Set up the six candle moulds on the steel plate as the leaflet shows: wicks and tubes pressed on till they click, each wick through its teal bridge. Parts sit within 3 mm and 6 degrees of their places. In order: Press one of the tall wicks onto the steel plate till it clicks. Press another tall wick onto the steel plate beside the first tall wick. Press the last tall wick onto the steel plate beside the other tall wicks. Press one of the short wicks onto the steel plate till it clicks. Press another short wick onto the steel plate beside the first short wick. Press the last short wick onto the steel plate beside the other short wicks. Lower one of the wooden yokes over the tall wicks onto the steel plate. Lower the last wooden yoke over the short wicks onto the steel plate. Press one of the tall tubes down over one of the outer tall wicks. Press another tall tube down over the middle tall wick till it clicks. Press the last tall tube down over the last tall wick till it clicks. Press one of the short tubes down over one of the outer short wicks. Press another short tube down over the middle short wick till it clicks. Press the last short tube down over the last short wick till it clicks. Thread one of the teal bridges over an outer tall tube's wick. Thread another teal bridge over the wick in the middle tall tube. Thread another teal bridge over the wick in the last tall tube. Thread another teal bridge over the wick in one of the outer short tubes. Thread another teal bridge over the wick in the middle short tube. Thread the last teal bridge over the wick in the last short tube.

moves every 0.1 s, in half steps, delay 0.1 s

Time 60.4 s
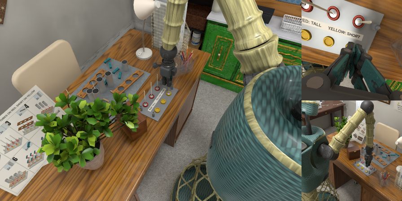C553 R515709440501600500551500586002e531533430

hold
hold
R498512499
R500506500
R500500500
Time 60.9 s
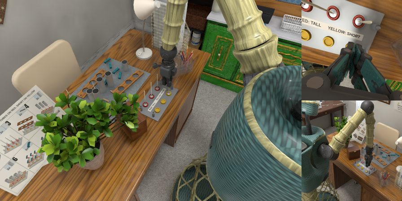C553 R515710440501600500552500586002e531534430

R498496499
R498496499
R500496500
hold
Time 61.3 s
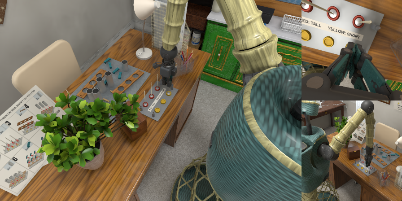C553 R515710440500600500552500586002e531533430

hold
R500496500500500500514
hold
hold
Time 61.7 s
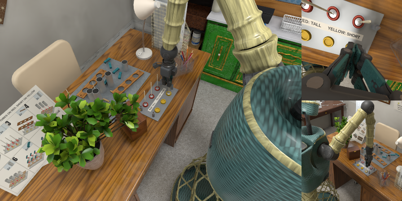C553 R515710440500600500552500586002e532533431

hold
R498492499
R500476497
R493452499
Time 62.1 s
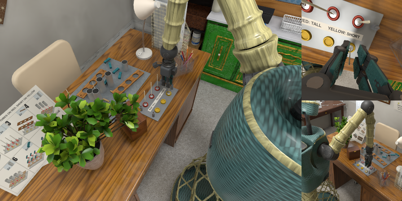C553 R515709440500600500552500586020e532532430

R482428501
R455422502e556452471
R426436503e531470476
R405456507e502490484
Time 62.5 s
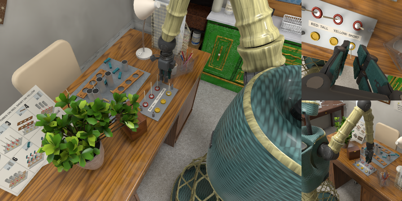C553 R511695440499600500552500586020e543523425

R399470509e481504492
R394480508500500500508e468514498
R394486508e462522500
R391492508e456526501
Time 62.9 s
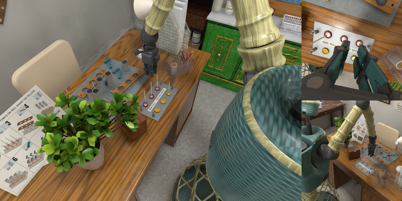C553 R489687442500600500552500586021e540523422

R393496507e452530500
R391498505e449532500
R391500505e448536502
R394502508
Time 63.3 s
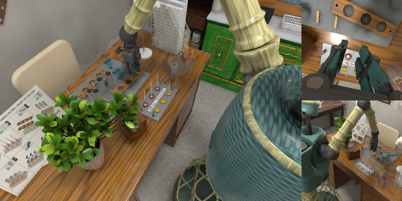C553 R465686443501600500552500586028e529529422

R394506508
R393506507
R394508508
R394510508
